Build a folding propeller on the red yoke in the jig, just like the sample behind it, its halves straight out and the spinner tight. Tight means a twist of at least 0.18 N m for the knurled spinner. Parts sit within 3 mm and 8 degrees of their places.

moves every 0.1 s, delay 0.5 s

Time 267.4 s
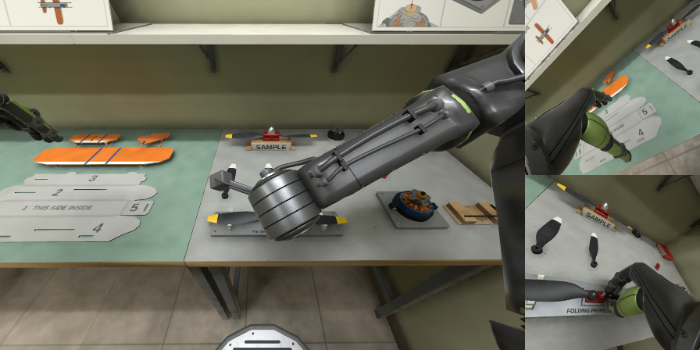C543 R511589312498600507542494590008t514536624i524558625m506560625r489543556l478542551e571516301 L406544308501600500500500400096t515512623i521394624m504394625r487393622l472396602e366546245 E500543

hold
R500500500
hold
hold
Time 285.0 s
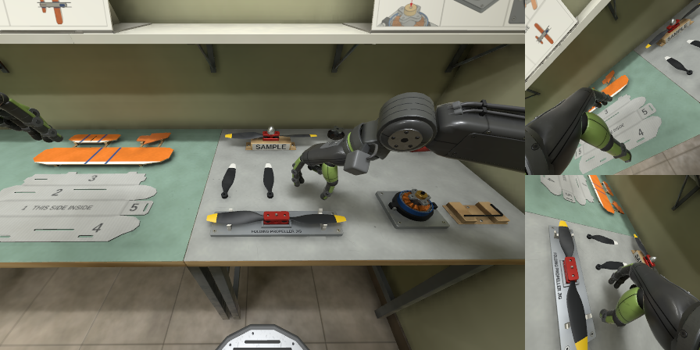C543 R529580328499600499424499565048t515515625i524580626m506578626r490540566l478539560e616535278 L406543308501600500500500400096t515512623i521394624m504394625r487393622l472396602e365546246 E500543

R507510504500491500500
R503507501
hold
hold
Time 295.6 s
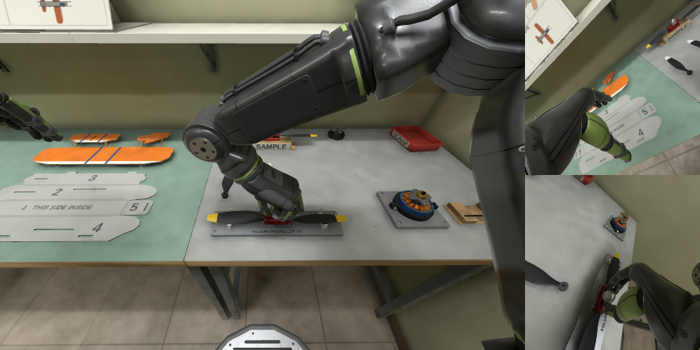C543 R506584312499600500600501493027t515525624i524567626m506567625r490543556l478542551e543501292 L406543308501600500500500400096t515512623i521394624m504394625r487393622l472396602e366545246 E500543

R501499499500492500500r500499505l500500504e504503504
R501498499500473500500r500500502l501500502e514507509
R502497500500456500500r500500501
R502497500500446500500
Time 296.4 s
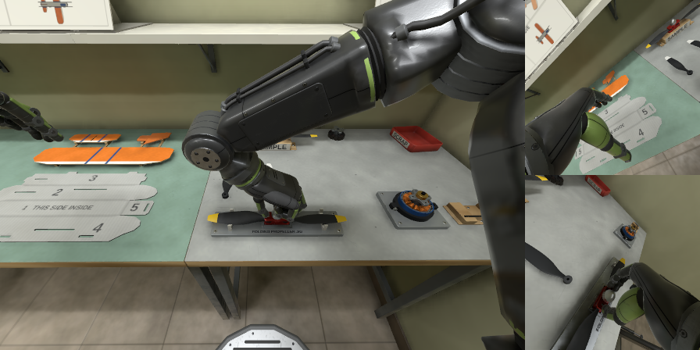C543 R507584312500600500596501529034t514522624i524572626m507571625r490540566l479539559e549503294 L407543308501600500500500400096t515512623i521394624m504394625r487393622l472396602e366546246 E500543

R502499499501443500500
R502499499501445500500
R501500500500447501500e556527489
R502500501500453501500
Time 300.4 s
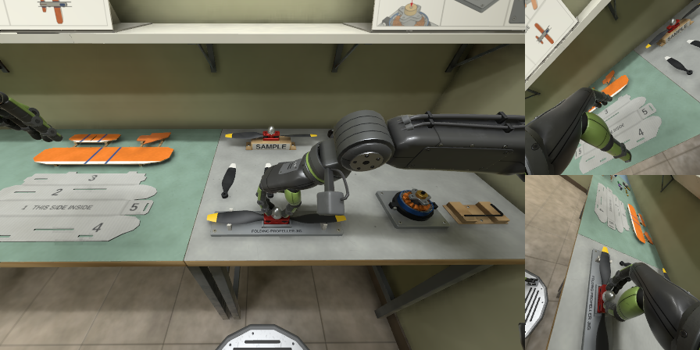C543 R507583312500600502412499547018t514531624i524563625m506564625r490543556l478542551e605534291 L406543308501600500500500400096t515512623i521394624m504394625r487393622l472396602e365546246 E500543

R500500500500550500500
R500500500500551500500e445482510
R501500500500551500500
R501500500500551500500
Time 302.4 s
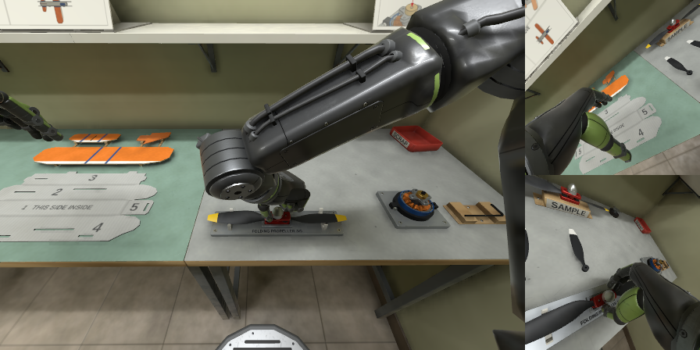C543 R507583312500600500567500574033t515523624i524571625m506571624r490540560l478540554e556502294 L407543308501600500500500400096t515512623i521394624m504394625r487393622l472396602e366545246 E500543

R502499501500453501500r500500502e546527489
R501499501500458501500r500500502
R501500501500460500500
R501500501500462500500
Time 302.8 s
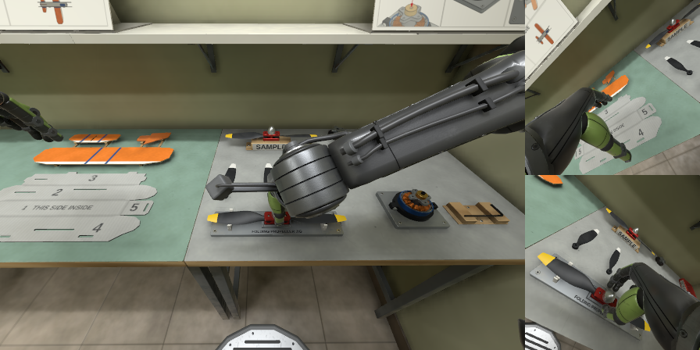C543 R507583312501600501487499599033t515523624i524571625m506571625r490540563l478539559e578507293 L406543308501600500500500400096t515512623i521394624m504394625r487393622l472396602e365546246 E500543

R501499501500463501500
R501499501500462500500e509539511
R501499501500459500500e500554520
R502500500500455500500e490560524
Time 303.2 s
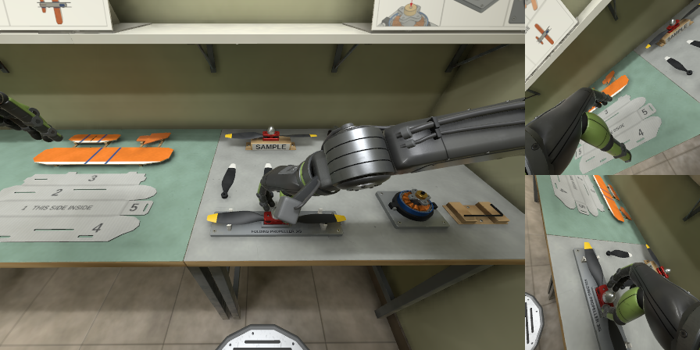C543 R507583312501600502427499568033t515523624i524571625m506571625r490540566l478539559e598518289 L406543308501600500500500400096t515512623i521394624m504394625r487393622l472396602e365546246 E500543

R502500500500450500500e479549525
R501501500500445500500
R500500500501442500500t500501500m500499500
R500499500501441500500t500506499i499498500m500497499r500500498l501500499
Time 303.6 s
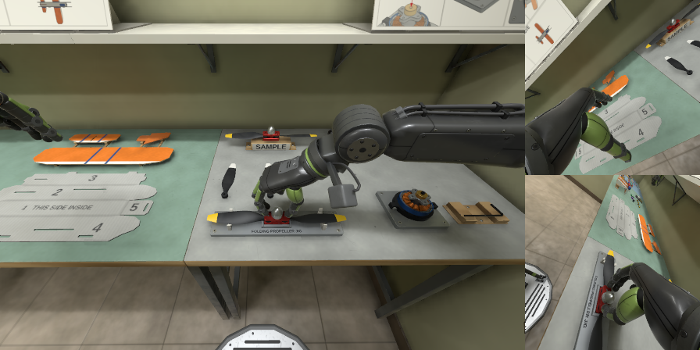C543 R507583312500600502402500518033t515523624i524571625m506571625r490540566l478539559e604530290 L406543308501600500500500400096t515512623i521394624m504394625r487393622l472396602e365546246 E500543

R500500500500443500500t500509500i500491500m500490500r500501500l501500500e451501521
R500501499500446499500t500501500i500499500m500499500r500501500
R500501499501460499500t500505499i500498499m500497499r500500499l500500499e465489510
R500500499501481499500t501509498i499497499m500496498r500500497l500500497
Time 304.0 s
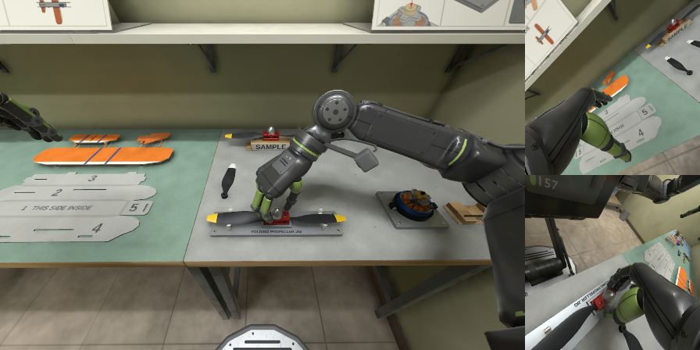C543 R507583313499600501423500436033t515523624i524571625m506571625r490540566l478539559e591552303 L406543308501600500500500400096t515512623i521394624m504394625r487393622l472396602e365546245 E500543

Rt501512497i499494499m499494498l501500497
Rr500500497l501501497
R502500500i500494499m500495499r500500497
Rl500500498
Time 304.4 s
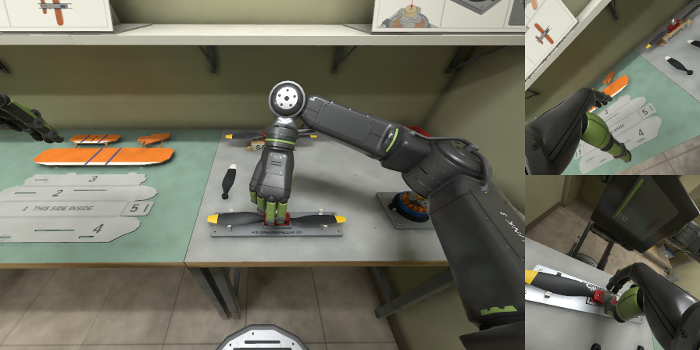C543 R507584312498600500488500401024t515528624i524567625m507566625r490541565l479539559e573551310 L406543308501600500500500400096t515512623i521394624m504394625r487393622l472396602e366546245 E500543

R501499499501509500500r500500497l500500498
R501499499501524500500l500500498
R502499499500537500500
R502499499500545500500t501510498r500501498l500501498e539499486
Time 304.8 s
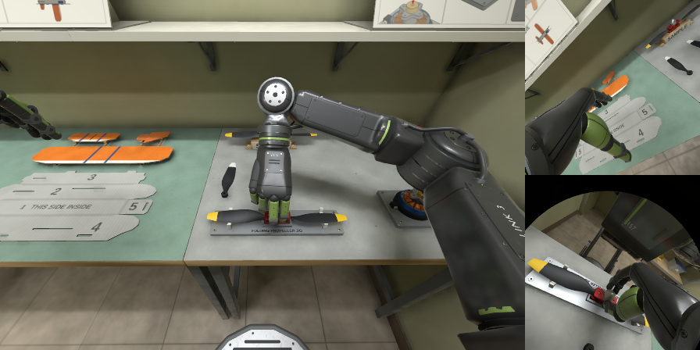C543 R507583312499600501492500400019t516531623i523566625m506564624r490540562l479540556e572549311 L406542308501600500500500400096t515512623i521394624m504394625r487393622l472396602e366545246 E500543

R501500499500549501500
R501500499501550501500e541492479
R501500499500551501500t502511497i499494499m499494498r499501499l500501499
R500499499500551500500
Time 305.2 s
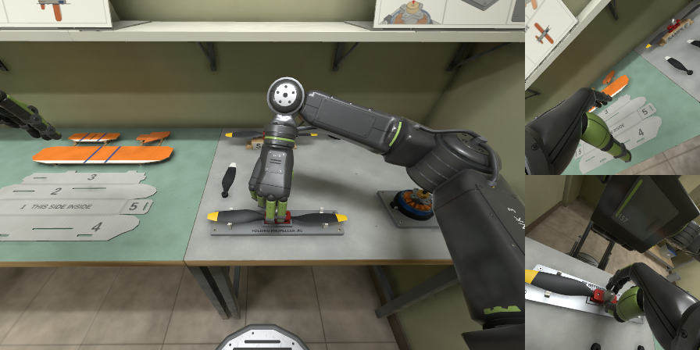C543 R507583313500600501461501408018t515531623i524565625m507564625r490540559l479540553e580550308 L406542308501600500500500400096t515512623i521394624m504394625r487393622l472396602e366545246 E500543

R500499499500549500500
R500499499501546501500r500501499
R501500499500544501500e511478487
R501500499500543501500
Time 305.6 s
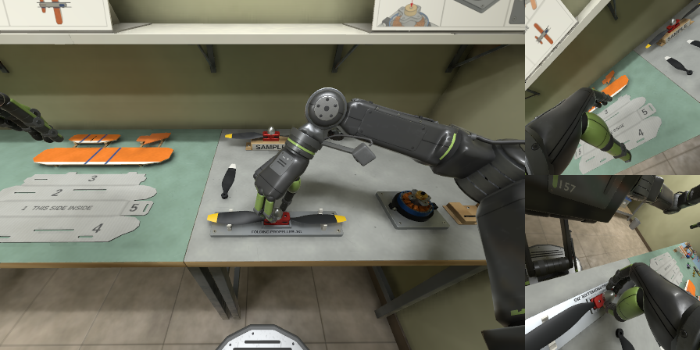C543 R507584313500600502413501450018t514531624i524564625m507564625r490541557l479541552e593549302 L406543308501600500500500400096t515512623i521394624m504394625r487393622l472396602e365545245 E500543

R500500499500542500500
R500500499500543500500e485486508
R500500500500545501500
R500500500500548501500
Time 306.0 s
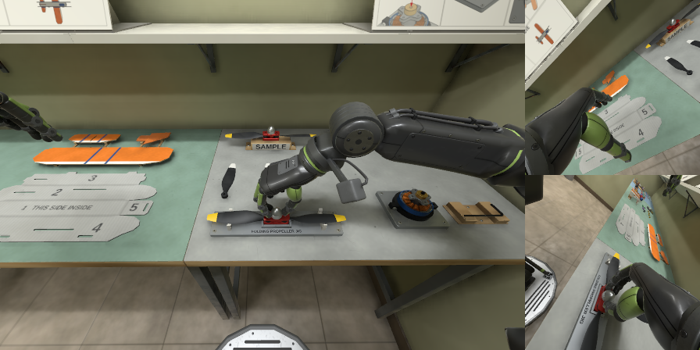C543 R507584313500600502402500519018t515531624i524564625m506563625r490542556l478542551e603543294 L406543308501600500500500400096t515512623i521394624m504394625r487393622l472396602e365546246 E500543

R500499500500550500500
R500500500500550499500t503512497e447476519
R500500500500551499500
R500499500500551500500e445471506
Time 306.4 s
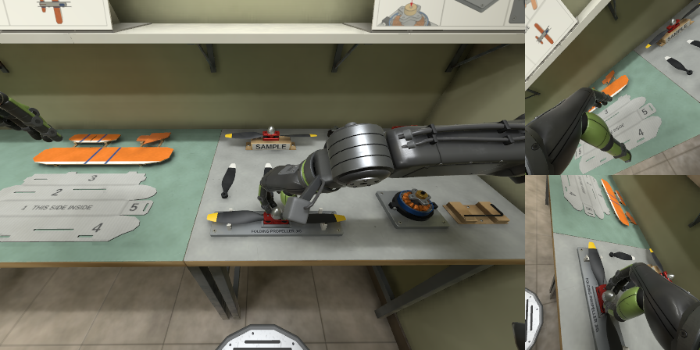C543 R507583312500600502432499574018t514531624i524564625m506563625r490542556l478542551e602534294 L406543308501600500500500400096t515512623i521394624m504394625r487393622l472396602e365545246 E500543

R501500500499551500500e447465497
R501500500499551499500e451468492
R501500500499551499500e454473489
R501500500500551500500e460477487
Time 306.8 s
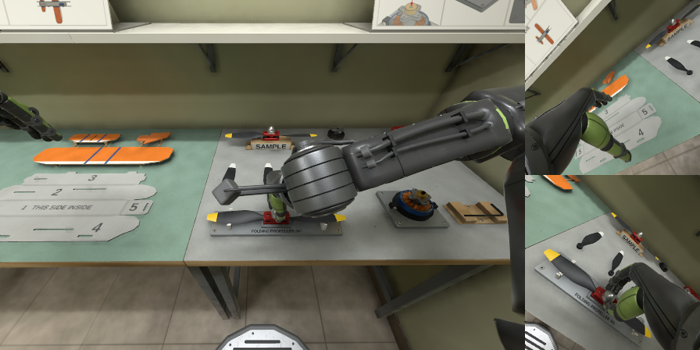C543 R507584312500600501498499600018t514530624i524564625m506563625r490542556l478542551e585526301 L406543308501600500500500400096t515512623i521394624m504394625r487393622l472396602e365546246 E500543

R501500500500551500500t503512497i498495498m500496499e463479486
R501500500499547500500t502506498i499497499m500498499e470486489
R501500500499542500500t500499500i500501500m500501500e474488488
R501500499499516500500t500498500i501502500m500503500
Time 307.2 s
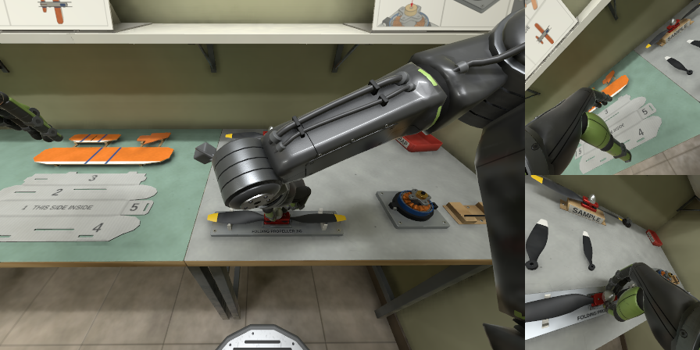C543 R507584312500600501574500567018t515530624i524564625m506563625r490542556l478542551e559510300 L406543308501600500500500400096t515512623i521394624m504394625r487393622l472396602e366545246 E500543

R500498499500480500500t500496500i501505500m500505500e505499499
R500498499500455500500t501494500i500507500m500507500r500499502l500499502
R501499499500445500500t500494500r500499504l500499503
R501499499500442500500r500497505l501497504
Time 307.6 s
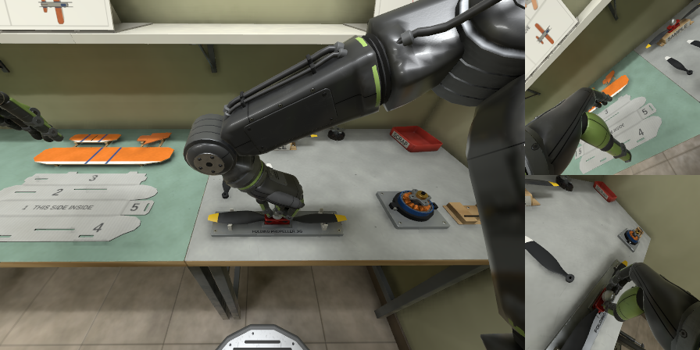C543 R507584312500600500600500503019t515529624i524564625m506563625r490542556l478542551e546503294 L406543308501600500500500400096t515512623i521394624m504394625r487393622l472396602e366545246 E500543

R500499499500441500500r500499506l501499505
R501499499500442500500e548503496
R502499500500442500500r500501503l500500503
R502498500500443500500r500500502e561518494
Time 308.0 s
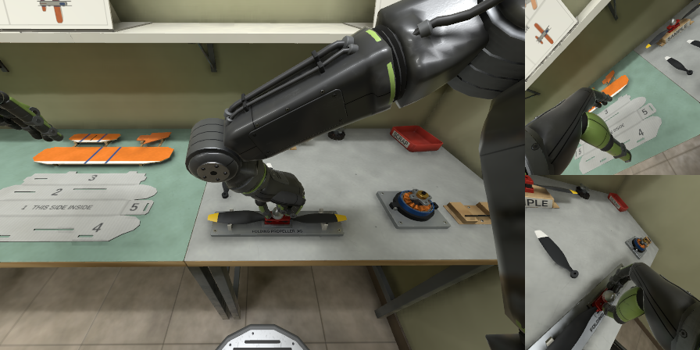C543 R507584312500600501590500543030t515525624i524570625m506569625r490542557l478541552e549502294 L407543308501600500500500400096t515512623i521394624m504394625r487393622l472396602e366545246 E500543

R501499500500445500500r500500502l500500502
R501500500500449500500e552526491
R501500501500455500500r500500501
R501499501500460500500
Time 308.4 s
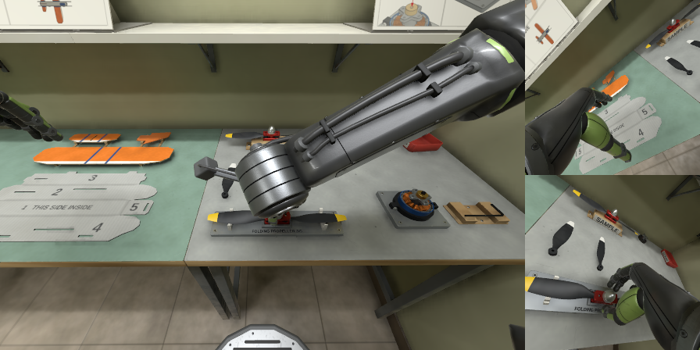C543 R507583312500600501513499599034t515522624i524572625m506571625r490541564l479539557e573503292 L406543308501600500500500400096t515512623i521394624m504394625r487393622l472396602e366545246 E500543

R502500501500462500500
R502499501500463501500
R501499501500463501500e514534507
R501499501500462500500e508548516
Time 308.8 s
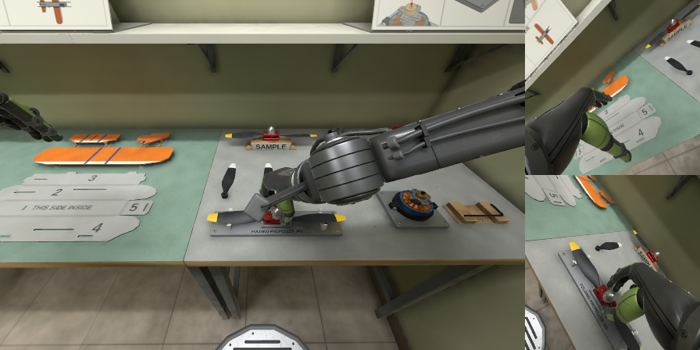C543 R506583312501600502441499581035t515522624i524572625m506571625r490540566l478539559e595514288 L406543308501600500500500400096t515512623i521394624m504394625r487393622l472396602e365546246 E500543

R502500501500458499500e500556521
R502500501500456500500e489555523
R501500500500451500500
R500500500500445500500i500499500
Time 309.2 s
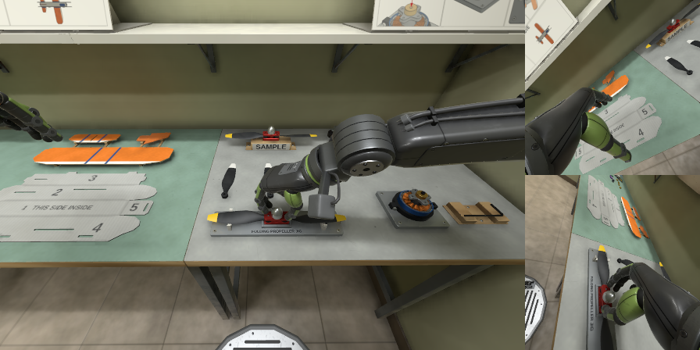C543 R507583312500600502410499543035t515522624i524572625m506571625r490540566l478539559e602521287 L406543308501600500500500400096t515512623i521394624m504394625r487393622l472396602e365546246 E500543

R500500500501442500500t501502500m501500500
R500500499501441500500t501507499i499497500m501498500r500500498l501500499
R500500499500443499500t500511500i500489500m500490500r500499500l501500500e451503521
R500501499500447499500t500502500i500499500m500499500r500499500e454496516
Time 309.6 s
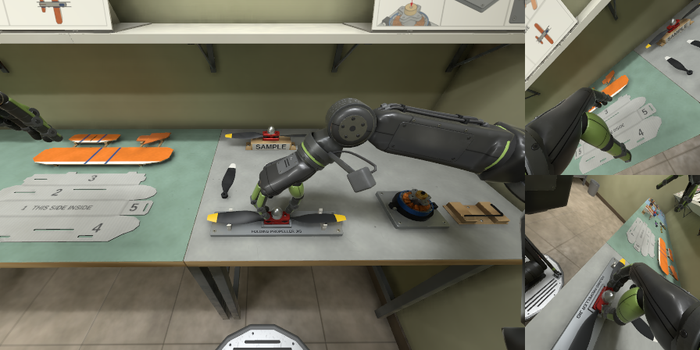C543 R507583313500600501404500472035t515522624i524572625m506571625r490540566l478539559e599547298 L406543308501600500500500400096t515512623i521394624m504394625r487393622l472396602e365546245 E500543

R501501500501463499500t500505499i500497499m500497499r500500499l500500499e468490509
R501500500501483499500t501509497i499497498m500498498r500500497l500500497
Rt501511498i499494499m500495499
Rr500500497l501500497
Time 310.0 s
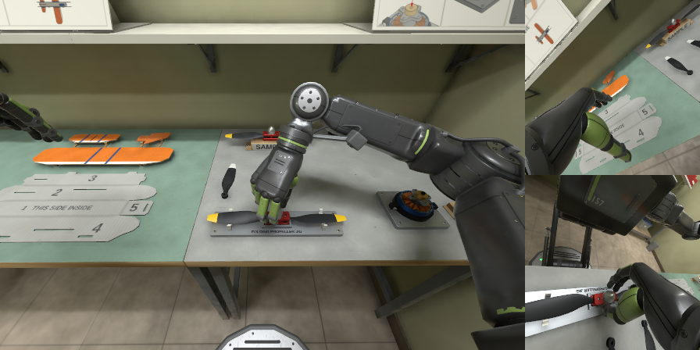C543 R507584312499600501450500414029t515526624i524570625m506570625r490540565l479539559e586551306 L406543308501600500500500400096t515512623i521394624m504394625r487393622l472396602e365546245 E500543

Rt500508498m500495499r500500497
Rt500510497i499493498m500494498l500501498
Rr500500497l500500498
R501499499500506500500l500500498
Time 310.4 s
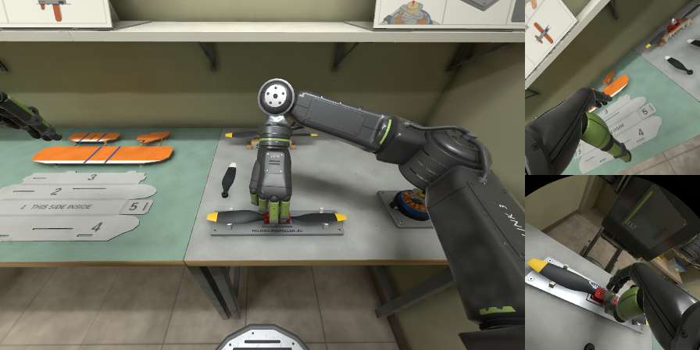C543 R507583313499600500492500400020t516531623i524566625m506566624r490540564l479539557e573549311 L406543308501600500500500400096t515512623i521394624m504394625r487393622l472396602e366545246 E500543

R501499498500521500500
R501499498501535501500r500501498l500501498e530499491
R501499498501544501500
R501499499500548501500
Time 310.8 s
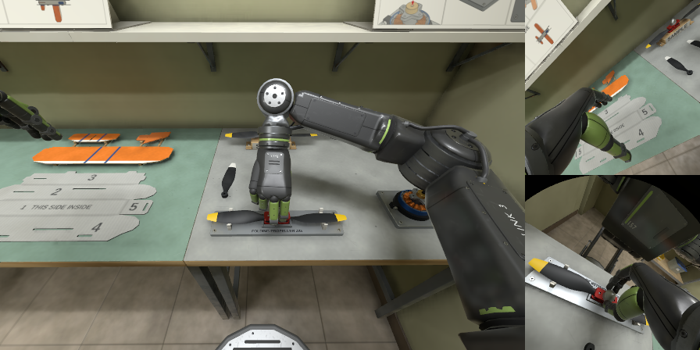C543 R507583313499600501492501400019t515531624i523565625m506565624r490540561l479540555e572548311 L406543308501600500500500400096t515512623i521394624m504394625r487393622l472396602e366545246 E500543

R500499499500550501500t502511497i500495499m499495499r499501499l500501499e540495480
R500499499500550500500
R500499499500550501500e533485477
R500499499500549501500t503511497i499495499r500502499
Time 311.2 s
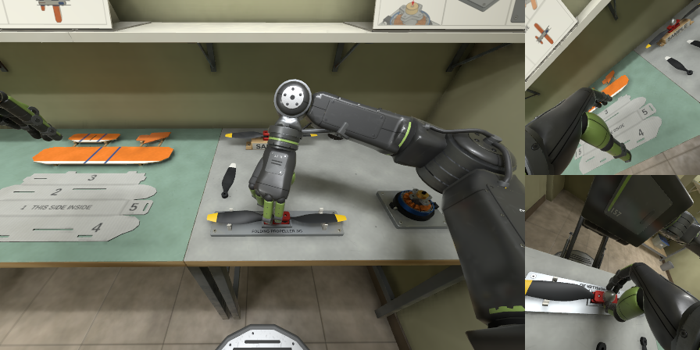C543 R507584312499600502456501410019t514530624i523564625m507565624r490540558l479540552e580549308 L406543308501600500500500400096t515512623i521394624m504394625r487393622l472396602e366545246 E500543

R500499499500546501500e519475481
R500499500500543501500
R500499500500541501500e503474490
R500500500499541501500t503512497i499494499
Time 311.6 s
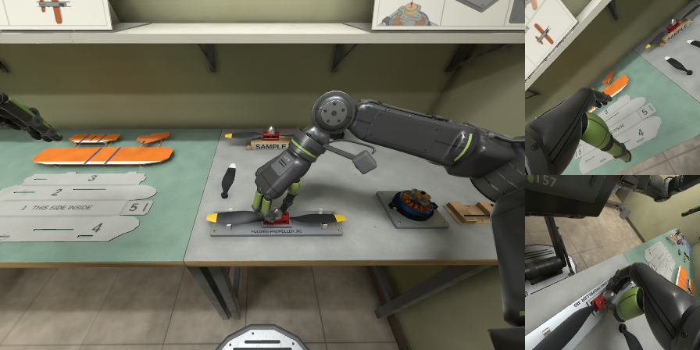C543 R507584313501600502407501464018t514530624i524564625m506564625r490541557l478542551e596547300 L406543308501600500500500400096t515512623i521394624m504394625r487393622l472396602e365546246 E500543

R500499500500541501500e488474500
R500499500500542500500
R500500500500543500500e471475511
R500500500500546500500
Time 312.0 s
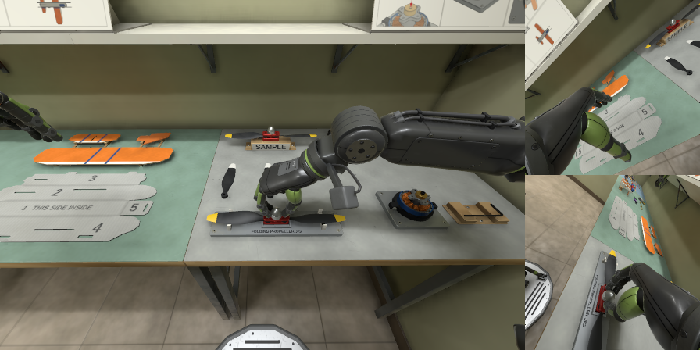C543 R507584313500600502404500530018t515530624i524564625m506564625r490543556l478542551e604537292 L406543308501600500500500400096t515512623i521394624m504394625r487393622l472396602e365546246 E500543

R500500501500549500500e451474515
R500500501500551500500
R501499500500551500500
R501500500499551499500e446486509
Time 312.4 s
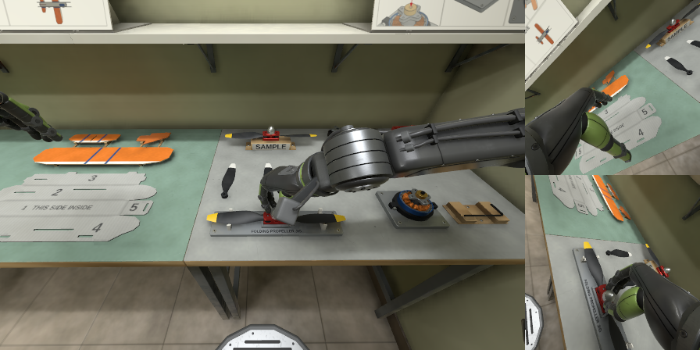C543 R506584312500600502446499584018t514530624i524564625m506564625r490543556l478542551e596524293 L406543308501600500500500400096t515512623i521394624m504394625r487393622l472396602e365546246 E500543

R501500500499551499500
R501500500500551499500e456493503
R501500499500550500500e459485494
R501500499499550500500e462480488
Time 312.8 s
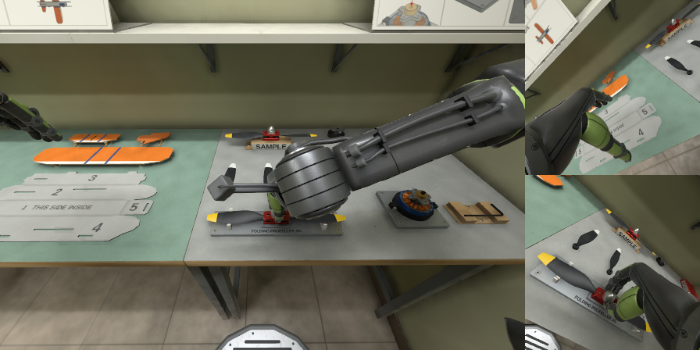C543 R506584312499600501516499599018t514531624i524564626m506564625r490543556l478542551e576514299 L406543308501600500500500400096t515512623i521394624m504394625r487393622l472396602e365546246 E500543

R501500500499550500500t503509498i499495499e466482486
R501500500500545500500t501503499i499498499m500499499e474490490
R501500499500534500500t500499500i500501500m500501500e477488487
R501499499500501500500t500497500i500503500m500503500e494494495
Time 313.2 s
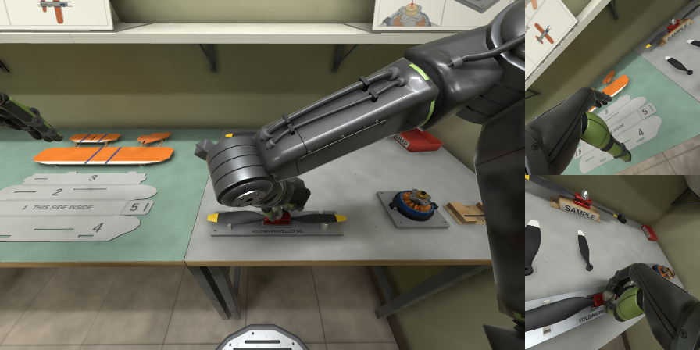C543 R507584312500600501579500561018t515531624i524564626m506564625r490543556l478542551e557509299 L406543308501600500500500400096t515512623i521394624m504394625r487393622l472396602e366545246 E500543

R500498499500467500500t500495500i500505500m500505500e511499501
R501498499499449501500t500493500i500508500m500507500r500500503l500499504
R501499499500443500500i500506500r500499504l500499503e529499500
R501499499501442500500i499503500m501502501r500498507l501498506
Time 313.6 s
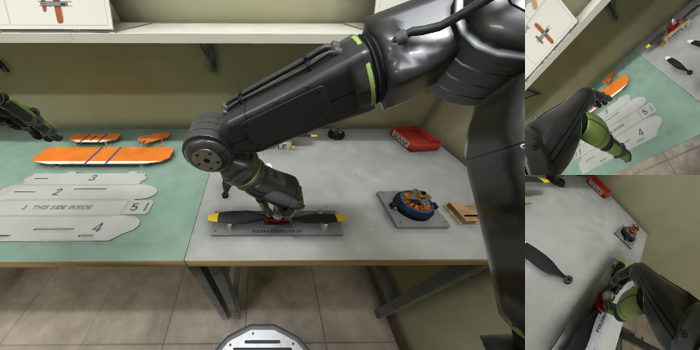C543 R507584312500600501600500505019t514530624i524564625m506564625r490543556l478542551e548504296 L406543308501600500500500400096t515512623i521394624m504394625r487393622l472396602e366545246 E500543

R501499499500442500500i499500500r500499504l500499503
R501499500500442500500r500501503l500500503
R501499500500442500500i500499500r500500502l500500502e558514495
R501499500500444500500r500500502
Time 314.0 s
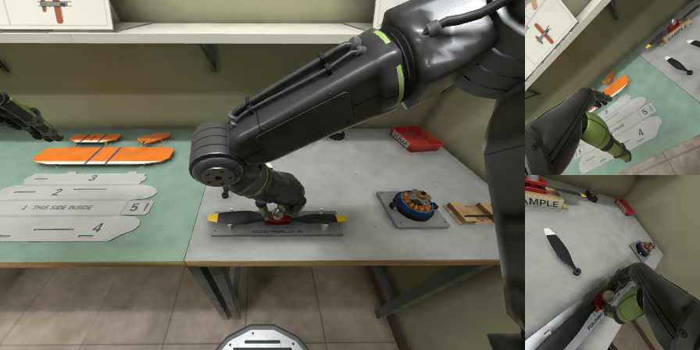C543 R507584312500600500586500552032t514524624i524571626m506570625r490542558l478541553e550502294 L407543308501600500500500400096t515512623i521394624m504394625r487393622l472396602e366545246 E500543

R502499500500447500500e557525490
R502500500500452500500r500499501l501500501
R502500500500456500500r500499501
R501499501500459501500r500499501e529521492
